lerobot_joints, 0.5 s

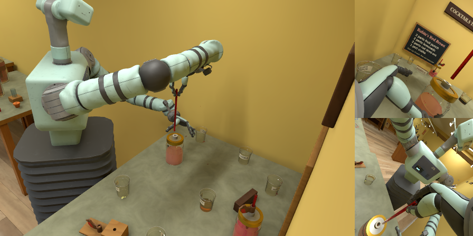R joints 109 43 -89 67 -85 142 15, 430 -106 336, -8 -1 -100, -95 30 7, 0, tips 13 34 104, 20 48 105, 5 41 104. L joints 34 26 -39 84 119 -42 22, 467 -34 97, -37 -90 -23, -92 39 0, 81, tips 13 20 98, 18 -96 101, 4 -100 99. Torso joints 339. Camera 240 -990 759, 19 84 -51, 98 -19 5
{"right_j1.pos": 108.8, "right_j2.pos": 42.7, "right_j3.pos": -89.4, "right_j4.pos": 67.1, "right_j5.pos": -84.7, "right_j6.pos": 141.6, "right_j7.pos": 15.0, "right_grip.pos": 0, "right_thumb_x.pos": 12.8, "right_thumb_y.pos": 34.1, "right_thumb_z.pos": 104.4, "right_index_x.pos": 19.7, "right_index_y.pos": 47.6, "right_index_z.pos": 105.4, "right_middle_x.pos": 5.4, "right_middle_y.pos": 40.9, "right_middle_z.pos": 103.6, "left_j1.pos": 34.3, "left_j2.pos": 26.2, "left_j3.pos": -39.1, "left_j4.pos": 83.7, "left_j5.pos": 119.3, "left_j6.pos": -42.2, "left_j7.pos": 21.6, "left_grip.pos": 100, "left_thumb_x.pos": 12.8, "left_thumb_y.pos": 20.0, "left_thumb_z.pos": 97.9, "left_index_x.pos": 17.7, "left_index_y.pos": -96.3, "left_index_z.pos": 101.0, "left_middle_x.pos": 3.5, "left_middle_y.pos": -100.0, "left_middle_z.pos": 99.2, "t1.pos": 339.1}

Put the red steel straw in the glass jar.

{"right_j1.pos": 108.7, "right_j2.pos": 41.7, "right_j3.pos": -90.9, "right_j4.pos": 66.4, "right_j5.pos": -86.0, "right_j6.pos": 142.0, "right_j7.pos": 14.4, "right_grip.pos": 0, "right_thumb_x.pos": 13.5, "right_thumb_y.pos": 40.7, "right_thumb_z.pos": 102.1, "right_index_x.pos": 19.0, "right_index_y.pos": 41.9, "right_index_z.pos": 103.4, "right_middle_x.pos": 5.3, "right_middle_y.pos": 39.8, "right_middle_z.pos": 103.0, "left_j1.pos": 34.3, "left_j2.pos": 26.2, "left_j3.pos": -39.1, "left_j4.pos": 83.8, "left_j5.pos": 119.2, "left_j6.pos": -42.2, "left_j7.pos": 21.6, "left_grip.pos": 100, "left_thumb_x.pos": 12.7, "left_thumb_y.pos": 20.2, "left_thumb_z.pos": 97.8, "left_index_x.pos": 17.8, "left_index_y.pos": -99.2, "left_index_z.pos": 98.2, "left_middle_x.pos": 3.6, "left_middle_y.pos": -99.5, "left_middle_z.pos": 99.8, "t1.pos": 339.1}
